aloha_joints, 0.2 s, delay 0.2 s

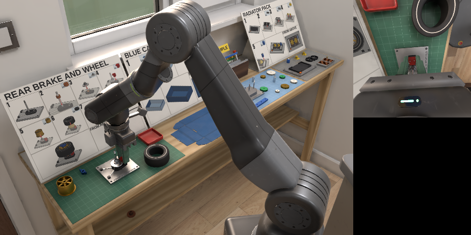R joints -56 48 80 0 52 110, 417 411 36, 0 0 -100, -81 -59 0, 19. Torso joints 355. Camera -390 294 741, 82 -6 -57, -9 -100 -3
[-0.975, 0.834, 1.393, -0.001, 0.916, 1.921, 0.18, 0.355]

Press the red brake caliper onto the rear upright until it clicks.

[-0.974, 0.836, 1.393, 0.002, 0.916, 1.922, 0.50, 0.355]
